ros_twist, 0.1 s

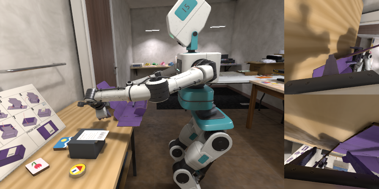R 539 -73 825, 3 92 -39, -99 -1 -10, 128. L 582 185 848, 0 -73 -68, 26 -66 70, 0. Base. Camera 295 1005 1206, 9 -96 -27, -100 -8 -4

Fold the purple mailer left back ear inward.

right_twist: {linear: {x: 0.000, y: 0.000, z: 0.000}, angular: {x: 0.00, y: 0.00, z: 0.00}}
right_gripper: {position: 0.128}
left_twist: {linear: {x: 0.004, y: -0.129, z: -0.102}, angular: {x: -0.35, y: 0.04, z: 0.01}}
left_gripper: {position: 0.000}
cmd_vel: {linear: {x: 0.000, y: 0.000}, angular: {z: 0.00}}
